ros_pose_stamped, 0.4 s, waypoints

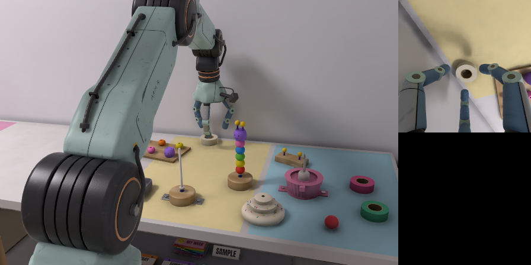R 611 182 53, 8 2 -100, -70 71 -4, 64, tips 0 -40 147, 35 20 146, -35 20 147. Base. Camera -338 -360 475, 79 49 -37, 51 -86 -4
pose: {position: {x: 0.6113, y: 0.1817, z: 0.0531}, orientation: {x: -0.382, y: 0.923, z: -0.005, w: 0.044}}
gripper: {position: 0.0640}
thumb: {thumb_x: 0.0000, thumb_y: -0.0399, thumb_z: 0.1466}
index: {index_x: 0.0346, index_y: 0.0200, index_z: 0.1464}
middle: {middle_x: -0.0347, middle_y: 0.0202, middle_z: 0.1468}
base: {forward: 0.0000, left: 0.0000, turn_left: 0.000}

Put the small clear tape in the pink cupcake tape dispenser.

pose: {position: {x: 0.6122, y: 0.1902, z: 0.0418}, orientation: {x: -0.386, y: 0.922, z: -0.004, w: 0.044}}
gripper: {position: 0.0641}
thumb: {thumb_x: 0.0000, thumb_y: -0.0400, thumb_z: 0.1466}
index: {index_x: 0.0347, index_y: 0.0198, index_z: 0.1464}
middle: {middle_x: -0.0348, middle_y: 0.0203, middle_z: 0.1468}
